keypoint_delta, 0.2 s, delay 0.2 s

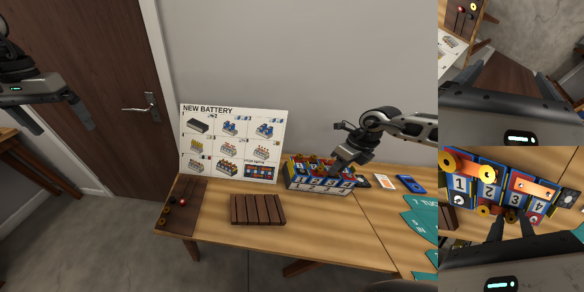R 417 413 326, 0 100 0, 93 0 37, 32. L -393 213 305, 0 100 0, -98 0 -17, 110. Base. Camera 535, 0 67 74, 100 0 0

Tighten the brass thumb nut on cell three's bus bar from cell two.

R500500499537499470464499533 L500500500 B500500500
